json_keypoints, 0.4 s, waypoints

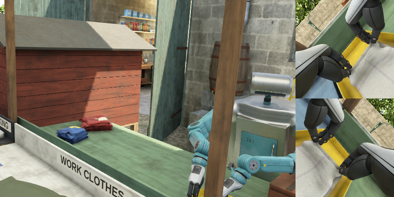R 725 -38 58, 7 5 -100, 98 20 8, 0, tips 15 45 123, 18 58 126, 3 52 123. L 731 73 58, 6 -5 -100, -95 31 -7, 0, tips 16 -44 122, 25 -54 126, 5 -51 124. Base. Camera 1758 528 718, -75 -63 -20, -65 76 6
{"right": {"points": [716.0, -43.9, 177.4, 715.2, -40.1, 57.1, 734.7, -36.1, 58.7], "thumb": [14.7, 45.2, 122.5], "index": [17.8, 57.8, 125.8], "middle": [3.4, 52.5, 123.4]}, "left": {"points": [724.0, 79.4, 177.4, 721.2, 75.9, 57.0, 740.2, 69.8, 58.4], "thumb": [16.4, -44.1, 122.5], "index": [25.2, -53.7, 125.7], "middle": [4.5, -51.2, 123.9]}, "base": [0.0, 0.0, 0.000]}

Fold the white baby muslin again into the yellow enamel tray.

{"right": {"points": [721.1, -45.1, 171.4, 720.4, -41.4, 51.0, 740.0, -37.4, 52.7], "thumb": [18.1, 66.1, 112.5], "index": [19.5, 37.6, 117.4], "middle": [4.2, 47.8, 120.7]}, "left": {"points": [728.9, 79.6, 170.8, 726.4, 76.2, 50.5, 745.4, 70.1, 51.9], "thumb": [18.5, -64.6, 112.5], "index": [19.1, -34.9, 116.7], "middle": [4.5, -45.1, 120.9]}, "base": [-0.2, -0.2, 0.000]}
